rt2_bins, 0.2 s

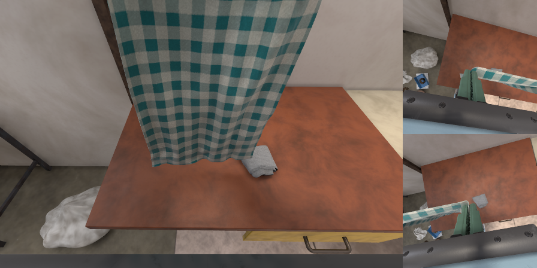R 454 -140 1362, 44 0 -90, 0 -100 -1, 4. L 456 108 1368, 43 0 -90, -1 -100 0, 1. Base. Head 0 50. Camera 175 1 1343, 64 0 -77, 0 -100 0

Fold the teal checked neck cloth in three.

0 128 128 128 128 128 128 241 128 128 128 128 128 128 252 125 121 128 128 128
